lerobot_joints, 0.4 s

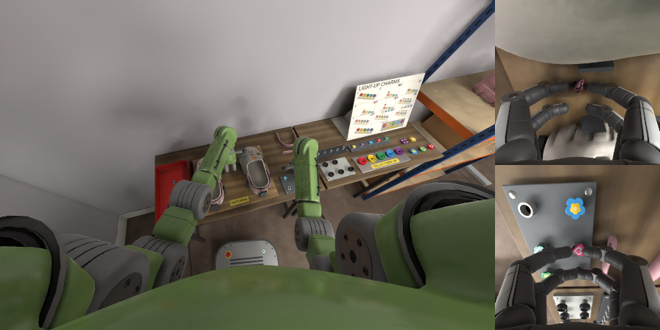R joints 9 -15 43 73 130 121 118, 459 -301 15, 3 -17 -99, 98 18 0, 13, tips 19 -14 131, 18 15 131, -18 6 131, -18 -6 131. L joints -18 9 53 21 30 -101 55, 547 50 -2, 0 2 -100, -100 -10 0, 25, tips 18 21 131, 18 -20 131, -18 -20 131, -18 20 131. Torso joints 759. Base. Head -5 60. Camera 100 -7 779, 50 -4 -87, -9 -100 0
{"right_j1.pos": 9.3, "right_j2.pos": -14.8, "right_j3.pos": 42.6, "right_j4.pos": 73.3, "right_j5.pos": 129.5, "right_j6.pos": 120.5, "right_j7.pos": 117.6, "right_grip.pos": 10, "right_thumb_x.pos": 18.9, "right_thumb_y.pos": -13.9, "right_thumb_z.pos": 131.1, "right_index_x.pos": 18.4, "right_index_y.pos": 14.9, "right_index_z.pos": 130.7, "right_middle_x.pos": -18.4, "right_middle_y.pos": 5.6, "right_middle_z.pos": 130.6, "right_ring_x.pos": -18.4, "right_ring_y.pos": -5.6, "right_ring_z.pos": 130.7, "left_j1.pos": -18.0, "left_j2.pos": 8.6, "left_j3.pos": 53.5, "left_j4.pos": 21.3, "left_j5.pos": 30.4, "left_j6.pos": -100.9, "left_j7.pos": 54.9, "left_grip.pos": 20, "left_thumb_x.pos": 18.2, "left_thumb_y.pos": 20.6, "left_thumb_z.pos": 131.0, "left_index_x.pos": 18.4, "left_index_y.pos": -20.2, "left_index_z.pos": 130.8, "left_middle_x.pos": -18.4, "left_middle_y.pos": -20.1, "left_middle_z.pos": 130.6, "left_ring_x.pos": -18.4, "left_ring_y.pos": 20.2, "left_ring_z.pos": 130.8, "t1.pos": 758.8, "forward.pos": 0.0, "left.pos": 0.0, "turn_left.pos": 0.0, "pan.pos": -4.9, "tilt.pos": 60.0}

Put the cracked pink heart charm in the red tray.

{"right_j1.pos": 9.3, "right_j2.pos": -14.7, "right_j3.pos": 42.6, "right_j4.pos": 73.2, "right_j5.pos": 129.5, "right_j6.pos": 120.5, "right_j7.pos": 117.6, "right_grip.pos": 0, "right_thumb_x.pos": 18.6, "right_thumb_y.pos": -3.9, "right_thumb_z.pos": 124.4, "right_index_x.pos": 22.4, "right_index_y.pos": -2.2, "right_index_z.pos": 120.7, "right_middle_x.pos": -18.4, "right_middle_y.pos": -10.3, "right_middle_z.pos": 120.3, "right_ring_x.pos": -18.4, "right_ring_y.pos": 10.3, "right_ring_z.pos": 120.3, "left_j1.pos": -18.0, "left_j2.pos": 8.8, "left_j3.pos": 53.2, "left_j4.pos": 21.3, "left_j5.pos": 30.3, "left_j6.pos": -100.6, "left_j7.pos": 54.8, "left_grip.pos": 11, "left_thumb_x.pos": 18.2, "left_thumb_y.pos": 15.5, "left_thumb_z.pos": 130.9, "left_index_x.pos": 18.4, "left_index_y.pos": -15.0, "left_index_z.pos": 130.7, "left_middle_x.pos": -18.4, "left_middle_y.pos": -15.1, "left_middle_z.pos": 130.6, "left_ring_x.pos": -18.4, "left_ring_y.pos": 15.2, "left_ring_z.pos": 130.8, "t1.pos": 758.8, "forward.pos": -0.1, "left.pos": -0.2, "turn_left.pos": 0.0, "pan.pos": -4.8, "tilt.pos": 59.9}
